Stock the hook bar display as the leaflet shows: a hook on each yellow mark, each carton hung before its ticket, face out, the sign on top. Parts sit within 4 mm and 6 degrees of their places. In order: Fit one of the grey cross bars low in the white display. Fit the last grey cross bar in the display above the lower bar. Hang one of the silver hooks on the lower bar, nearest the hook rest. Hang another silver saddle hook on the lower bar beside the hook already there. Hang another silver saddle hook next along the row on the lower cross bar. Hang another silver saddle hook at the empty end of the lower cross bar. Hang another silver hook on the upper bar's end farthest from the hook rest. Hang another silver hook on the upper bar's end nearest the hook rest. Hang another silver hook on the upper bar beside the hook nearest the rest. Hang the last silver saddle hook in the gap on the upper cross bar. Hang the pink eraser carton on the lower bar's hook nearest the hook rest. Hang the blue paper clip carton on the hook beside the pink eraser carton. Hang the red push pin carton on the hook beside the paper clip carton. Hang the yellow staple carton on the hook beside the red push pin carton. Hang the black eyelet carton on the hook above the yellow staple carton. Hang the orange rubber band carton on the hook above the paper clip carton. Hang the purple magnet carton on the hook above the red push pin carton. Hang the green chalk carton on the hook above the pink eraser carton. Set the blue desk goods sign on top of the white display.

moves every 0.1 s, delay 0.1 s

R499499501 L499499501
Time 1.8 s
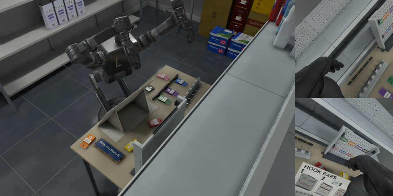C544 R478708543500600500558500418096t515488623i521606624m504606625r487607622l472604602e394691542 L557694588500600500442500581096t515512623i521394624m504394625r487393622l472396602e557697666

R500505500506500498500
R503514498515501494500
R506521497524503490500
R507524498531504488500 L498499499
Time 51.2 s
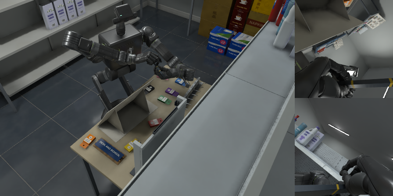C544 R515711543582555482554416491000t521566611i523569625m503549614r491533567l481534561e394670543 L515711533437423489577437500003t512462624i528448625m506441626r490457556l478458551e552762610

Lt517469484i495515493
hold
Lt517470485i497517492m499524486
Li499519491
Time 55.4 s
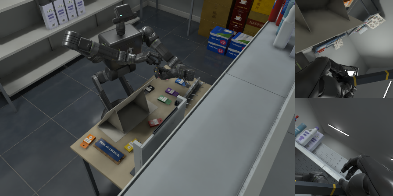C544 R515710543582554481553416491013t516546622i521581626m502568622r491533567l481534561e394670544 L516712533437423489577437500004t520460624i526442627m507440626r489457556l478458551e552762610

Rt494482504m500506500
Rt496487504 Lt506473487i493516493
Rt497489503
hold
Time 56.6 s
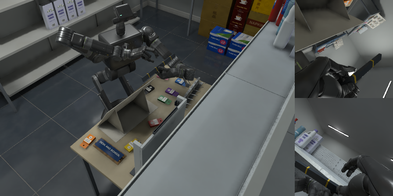C544 R508702544582554482554416491033t514531627i521581626m502577622r491533567l481534561e384668550 L516711533437423489577437499001t526464624i525443626m505451621r489457556l478458551e552762610

R500498502 Lt494469486i494518492
Li493515494m497511493
hold
Lt495469486i494517493m498511494
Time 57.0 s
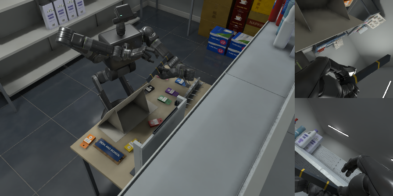C544 R509702544582554483554416491033t512531626i521581626m503577625r491533567l481534561e384668550 L516711533437423489577437499003t524464625i526443626m507449622r489457556l478458551e552762610

Lt495469485i494518492m502508496
hold
Lt495470486i495520491
hold
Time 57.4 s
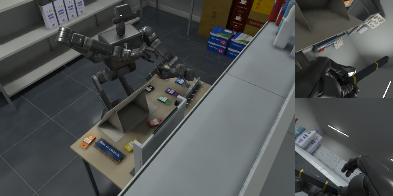C544 R509702544582554483554416491033t512531626i521581626m503577625r491533567l481534561e384668550 L516711533437423489577437499003t521463624i525443626m504448623r489457556l478458551e552762610

Lt495471486i497522490m501512493
Li502526488m501512494
Rt502507499
Rt504513497 Li497518492m497514493
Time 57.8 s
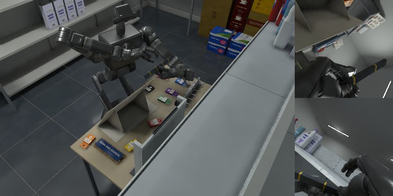C544 R509702544582554483554416491033t512531626i521581626m503577625r491533567l481534561e384668550 L516711533437423489577437499003t519464625i523445626m509446624r489457556l478458551e552762610

Rt504514496 Lt500467485i497511495m495516491
Rt503510497
Lt505467485i499514493m495517490
Li498512494m495518490
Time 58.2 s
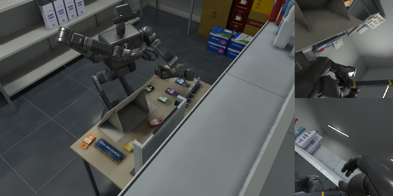C544 R509702544582554483554416491019t516545623i521581626m503577625r491533567l481534561e384668550 L516711533437423489577437499004t512465624i522448625m510444625r489457556l478458550e552762610

hold
Lt506467485i498511495m497517490
hold
hold
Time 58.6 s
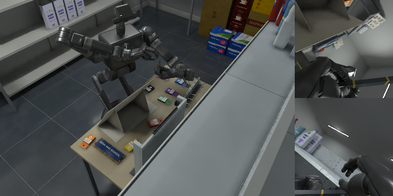C544 R509702544582554483554416491018t516546622i521581626m503577625r491533567l481534561e384668550 L516711533437423489577437499004t512465624i523448625m507444625r490457556l478458550e552762610

Lt506467485i497510495
hold
hold
Lt507468485i497512495
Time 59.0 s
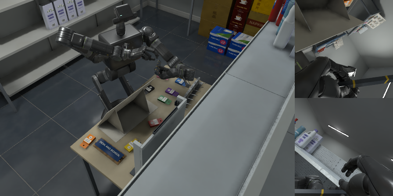C544 R509702544582554483554416491018t516546622i521581626m503577625r491533567l481534561e384668550 L516711533437423489577437499004t513464624i523447625m507444625r490457556l478458550e552762610

hold
hold
Rt504515492i501490500m500492501 Li497514494
Ri502491501m500487496
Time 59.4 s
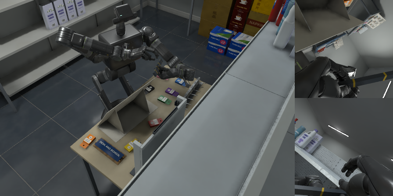C544 R509702544582554483554416491017t516547622i521581626m503577625r491533567l481534561e384668550 L516711533437423489577437499004t514464624i523446625m507444625r490457556l478458550e552762610

Rt503512493i501486498m500487496
Ri500486497m501487495
Ri499486497m501488494
Ri499489497m501488493
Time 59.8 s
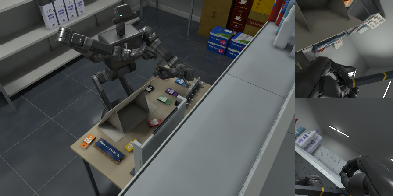C544 R509702544582554483554416491000t520560615i522567625m504560621r491533567l481534561e384668550 L516711533437423489577437499004t514464624i523445625m507444625r490457556l478458550e552762610

Ri499489497m501489493
Ri499488496m500490495
Rm500491496
Rm501492496
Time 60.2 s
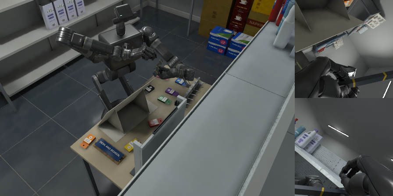C544 R509702544582554483554416491000t519558616i522564625m504546613r491533567l481534561e384668550 L516711533437423489577437499004t514464624i523445625m507444625r490457556l478458550e552762610

hold
Ri499488497m500497498
hold
Ri499488496
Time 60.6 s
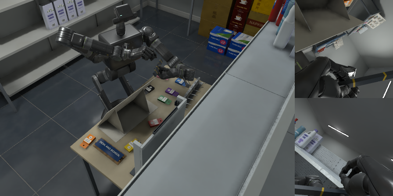C544 R509702544582554483554416491000t519558616i522563625m505540610r491533567l481534561e384668550 L516711533437423489577437499004t514464624i523445625m507444625r490457556l478458550e552762610

Ri499487496
hold
hold
Ri499487496
Ri499487495
hold
Ri498487495
Ri498487495
Lt507468486i498515494
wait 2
Lt506468485i497513495
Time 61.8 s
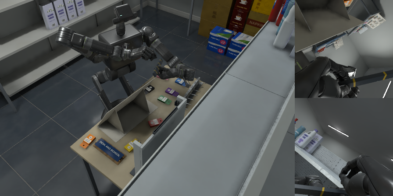C544 R509702544582554483554416491000t519556616i522562625m505540610r491533567l481534561e384668550 L516711533437423489577437499004t515464625i525446626m507444625r490457556l478458550e552762610

hold
hold
Li496512495
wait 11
Rt498491505i499508500m500511508
hold
Ri499509501m500511508
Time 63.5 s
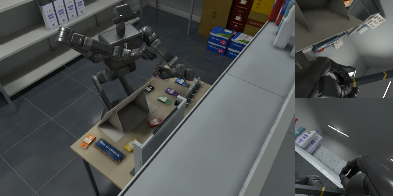C544 R509702544582554483554416491000t519554618i521565625m505545614r491533567l481534561e384668550 L516711533437423489577437499004t516464625i526446626m507444625r490457556l478458550e552762610

Ri500511501m499512507
Ri500511500m499512506
Ri500509500m499511505
Rm500511503
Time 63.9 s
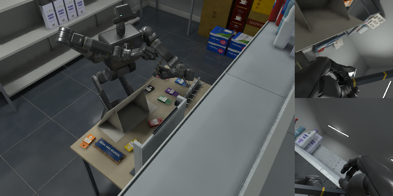C544 R509702544582554483554416491006t517548621i521578626m504559623r491533567l481534561e384668550 L516711533437423489577437499004t516464625i526446626m507444625r490457556l478458550e552762610

Ri500502500m500510502
Rm500510501 Lt506468484m498517491
Rm500509501
hold
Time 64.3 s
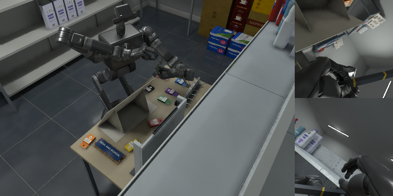C544 R509702544582554483554416491014t517547621i521581626m504572625r491533567l481534561e384668550 L516711533437423489577437499004t516463624i526445626m506444625r490457556l478458550e552762610

Lt506469485i495514494m500515492
hold
hold
Lt504470486i496517493m497518490
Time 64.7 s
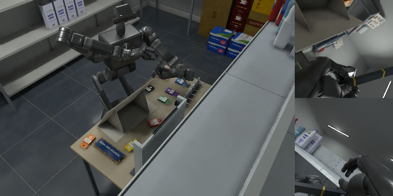C544 R509702544582554483554416491016t517547621i521581626m504576626r491533567l481534561e384668550 L516711533437423489577437499004t518463624i525444626m509444625r490457556l478458550e552762610

R500500501499501500500
hold
Li495515494m500514493
hold
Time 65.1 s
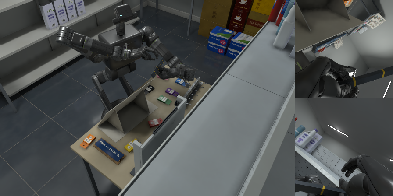C544 R509702543582554481554416491016t517547621i521581626m504576626r491533567l481534561e384668550 L516711533437423489577437499004t517463624i526444626m504445625r490457556l478458550e552762610

R500499502
Lt503470486i495517493m500515492
R501501502497499500500
R501503502493499501500 Lm498516491
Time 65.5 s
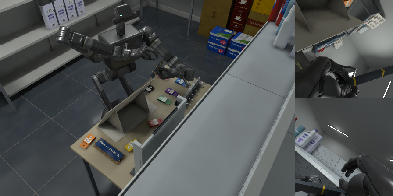C544 R509702544582554481554416492016t517547621i521581626m504576626r491533567l481534561e384668551 L516711533437423489577437499004t518463624i524444626m509444625r490457556l478458550e552762610

R502504502491499502500e504501497 Lm495518489
R502505503490500503500e503503495
R502505503490499503500e502505492 Lt501469485i497518492m496517490
R501505503490499503500e502505493 Li497518492m498514493
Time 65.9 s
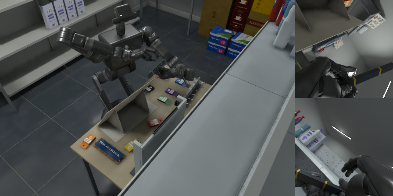C544 R510705544580554475556417502016t517547621i521581626m504576626r491533567l481534561e385668549 L516711533437423489577437499003t519463624i524444626m507446624r490457556l478458550e552762610

R501505503490499502500e503502495 Lt500469485i496517493m498513494
R501506503490499502500e504502495 Li494510496
R502505502489499503500e504503495 Lm502510495
R502505502490499503500e504501497 Lt501468485i495513495m503509496
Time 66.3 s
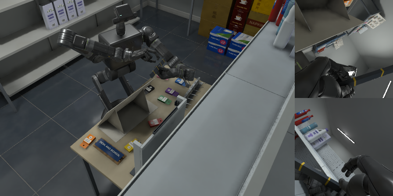C544 R510707544579553469559420514016t517547621i521581626m504576626r491533567l481534561e386669547 L516711533437423489577437499004t517464624i526444626m502446625r490457556l478458550e552762610

R502505502490500503500e505499499 Li495517493
R501505503490500502500e505500498 Lt500470486i495518492m501513493
R502505503490499502500e504503496 Lt500471487m500515492
R502506502490499502500e505502496 Lt500472487i496520491m500516491
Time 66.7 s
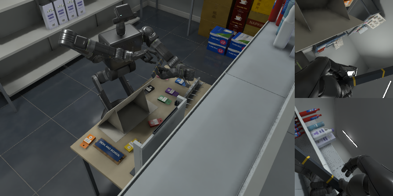C544 R511709544577551462562426525016t517547621i521581626m504576626r491533567l481534561e388669546 L516711533437423489577437499004t517462624i523443626m506443626r490457556l478458550e552762610

R504508499493499502500
R506510497 Li498520491m498517490
R508512495499500501500 Lt503470486i499520491m495518489
R508511495t499500500 Lt505468485i499518492
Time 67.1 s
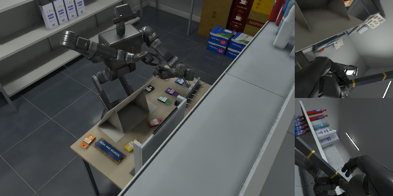C544 R513713543576550459563429532016t517547622i521581626m504576626r491533567l481534561e391670544 L516711533437423489577437499004t513464624i521446625m510444625r490457556l478458550e552762610

R505506497t499500500 Lt505468485i497514494
Rt499501500 Lt506467485i496506498
R500499501t500501499
Rt500502499 Lt509467485i497510496m497517491
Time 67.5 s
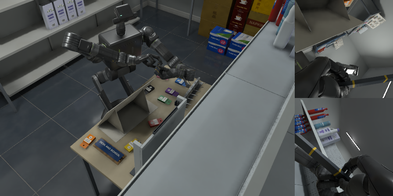C544 R514716541576550459563430532016t516548621i521581626m504576626r491533567l481534561e394672542 L516711533437423489577437499004t512464624i525447625m508444625r490457555l478458550e552762610

Rt501502498
Rt502499500i500491500m500492501
Rt502498502i502491501m500487496 Li496513494m500514492
Rt504512494i502487499m500487496
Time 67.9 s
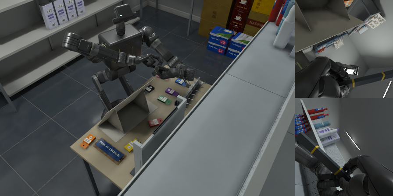C544 R514716541576550459563429532011t517549620i521577626m504572626r491533567l481534561e394672542 L516711533437423489577437499004t513464624i525446626m505444625r490457556l478458550e552762610

Rt503513493i501487498m500487495
Rt504521487i499486497m500487495 Lt508469485i496515493m498517490
Rt503520487i499486496
hold
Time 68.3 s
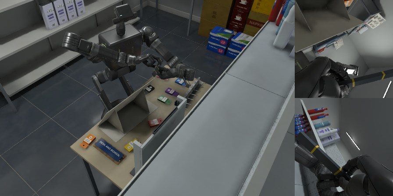C544 R514716541576550459563430532003t519551620i523570626m503568624r491533567l481534561e394672542 L516711533437423489577437499004t513463624i525445626m505443625r490457556l478458550e552762610

Rt502519488 Lt509469485i496516493m501514493
Lm502513494
hold
Lm501514493
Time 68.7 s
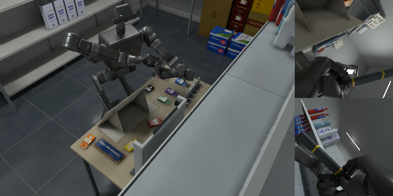C544 R514716541576550459563430532003t518551619i523570625m503568624r491533567l481534561e394672542 L516711533437423489577437499004t514463624i526444626m504443626r490457556l478458550e552762610

Lt508470486m501515492
hold
Lt506477490i496512495m500512494
Lt501492498i498504499m498505498
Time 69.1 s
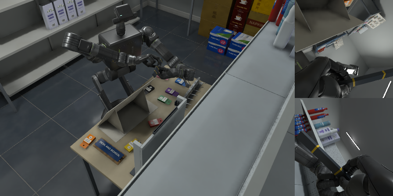C544 R514716541576550459563430532003t518551619i523570625m503568624r491533567l481534561e394672542 L516711533437423489577437499004t515463624i526445626m508443626r490457556l478458550e552762610

Lt499500500i500499500m497499500
Lt499501500i500499500m498499500
Lt500502500i500498500m499498500
Lt501502500m499498500
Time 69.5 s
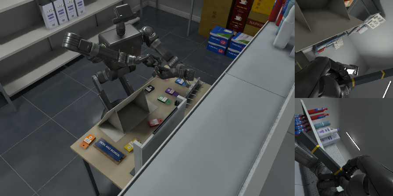C544 R514716541576550459563430532003t518551619i523570625m503568624r491533567l481534561e394672542 L516711533437423489577437499008t514464625i526442626m505441626r490457556l478458550e552762610

Lt501505499i500493499m499495499r500501501l500501501
Lt501509500i501487500m500490499r500501502l501503503
Li500489498m501492499r500502506l500501504
Lt500505500i498496499m502496500r500501504l501501506
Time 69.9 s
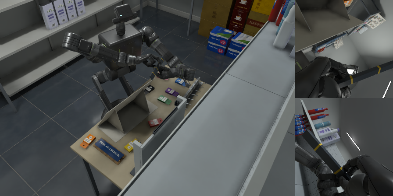C544 R514716541576550459564430532002t520551619i523571625m503566624r491533567l481534561e394672542 L516711533437423489577437499023t515471624i526432626m505434625r490458557l478460552e552762610

Li498502499m501501500r500501506l501501505
Lr500501505
Lm500501500r500502503l501501503
Lr500500502l500500502
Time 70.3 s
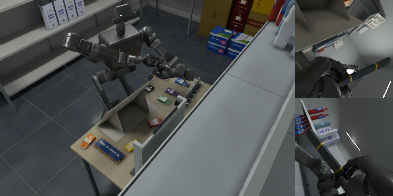C544 R514716541576550459563430532002t520551619i523571625m503565624r491533567l481534561e394672542 L516711533437423489577437499027t515474624i524432625m506433625r490460564l479461558e552762610

Li499501500
hold
Li499502501r500500501
hold
L503504499
L509513494
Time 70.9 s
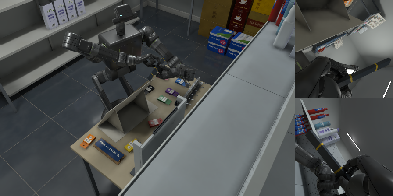C544 R514716541576550459563430532002t520551619i523571625m503565624r491533567l481534561e394672542 L516711533437423489577437499026t515474624i523432626m506433625r490460566l478461560e552762610

L516520491500500499500
L521523491500499498500i500501499
L528522499501496496500i500500499
L538520510502493492500
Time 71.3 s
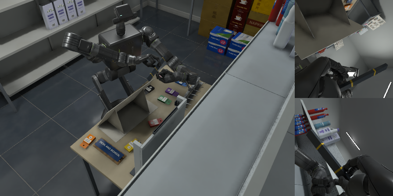C544 R514716541576550459563430532002t520551619i523571625m503565624r491533567l481534561e394672542 L521718530436424488577436499026t515474624i523434626m506433625r490460566l478461560e551760609

L546517522503491489500i500499500
L548514529503490487500
R502501497502499499500 L546512534503489486500
R505507487506496498500 L543509538502488485500e530498547
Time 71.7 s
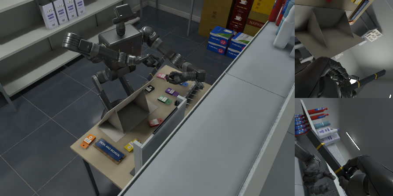C544 R514716541576550459563430532002t520551619i523571625m503565624r491533567l481534561e394672542 L537726535429433479567426505026t515474624i523433625m506433625r490460566l478461560e559760618

R508513475510494497500 L538507542502488485500e528497552
R508517466514494497500 L533503545502488484500
R505519458516495499500 L528499549502489484500
R500519453516496501500 L523497553502489484500
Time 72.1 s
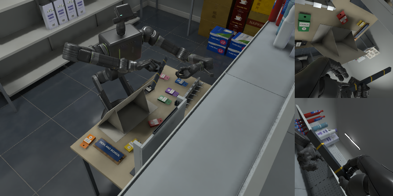C544 R518721533580552470559424527002t520551619i523571625m503565624r491533567l481534561e393685530 L553730551421450464549414512026t515474624i523433625m506433625r490460566l478461560e570759638

R494517450515499504500 L519494555502489484500
R489515449513502506500 L516492557502489484500
R485511450512504508500 L513490557501490484500
R482508450510506511500 L511490557501491485500
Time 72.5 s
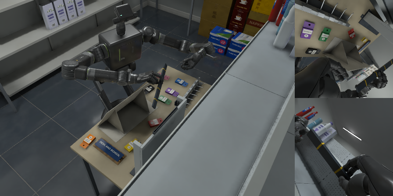C544 R517729514578561484562423512002t520551619i523571625m503565624r491533567l481534561e387707521 L562729571419469450527405516026t515474624i523433625m506433625r490460566l478461560e576756663

R480504449509508513500 L511490556502491485500
R481500451508508514500 L512492556503491485500
R482497453507509515500e505485502 L513495550503492487500
R483495455505510515500e509477503 L514499539503493489500
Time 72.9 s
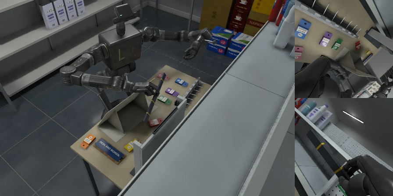C544 R509732494565575486575434495002t520551619i523571625m503565624r491533567l481534561e384715520 L567727593422487438504401515026t515474624i523433625m506433625r490460566l478461560e575747688

R486493456503511516500 L511501525502495493500
R489491457503512516500 L506500512
R494488459502512516500
R499486461500513514500
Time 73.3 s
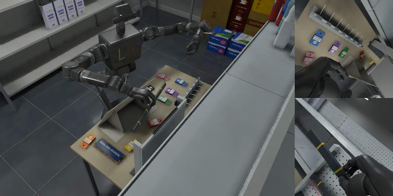C544 R502731476545588484585452480002t520551619i523571625m503565624r491533567l481534561e390706521 L572727604426497432492401512026t515474624i523433625m506433625r490460566l478461560e570739702

R504485467499512512500
R506485474498511510500
R506488483498508507500e528485505
R503493492 Le500498501
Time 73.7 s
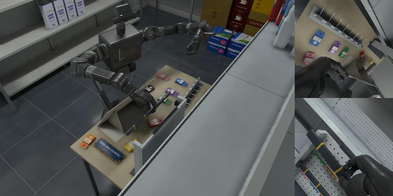C544 R503727462527594479588468466002t520551619i523571625m503565624r491533567l481534561e403698522 L572727604426497433493401512026t515474624i523433625m506433625r490460566l478461560e571739702

hold
hold
hold
hold
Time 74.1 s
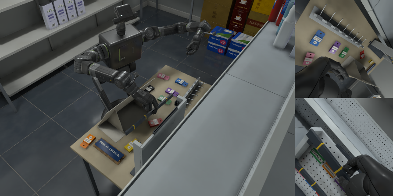C544 R504725460523595477588470463002t520551619i523571625m503565624r491533567l481534561e407696522 L572727604426497433493401512026t515474624i523433625m506433625r490460566l478461560e570738702

hold
R499498500 L499499500
R498498500 L498499499
hold
L498499500
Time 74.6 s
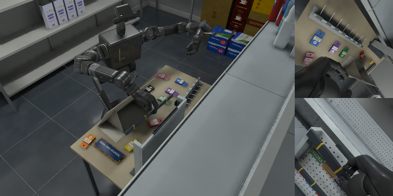C544 R504725460523595477588470463002t520551619i523571625m503565624r491533567l481534561e407696522 L572727604426497433493401512026t515474624i523433625m506433625r490460566l478461560e571738702

hold
hold
R506498494
R514498488500499501500
R519500485
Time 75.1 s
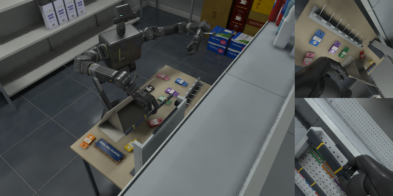C544 R504725459523595477588470463002t520551619i523571625m503565624r491533567l481534561e408697522 L572727604426497433493401512026t515474624i523433625m506433625r490460566l478461560e571738702

R518500488500499501500
R512499494
R506497500500499500500
R501497502500498500500
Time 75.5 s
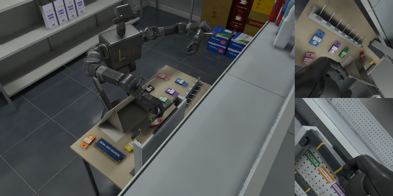C544 R512726454522595478589471464002t520551619i523571625m503565624r491533567l481534561e420700522 L572728604426497433493401512026t515474624i523433625m506433625r490460566l478461560e571738702

R500498500500497500500
R501499498500496500500
R502499498500495500500
R501499498500496500500
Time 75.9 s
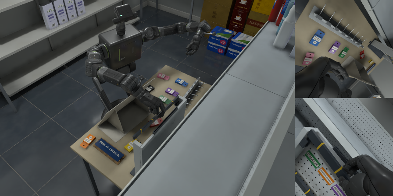C544 R512725454522595479590472467002t520551619i523571625m503565624r491533567l481534561e423701521 L572727604426497433493401512026t515474624i523433625m506433625r490460566l478461560e571738702

R499499498499497500500
R498499499499498500500
hold
hold
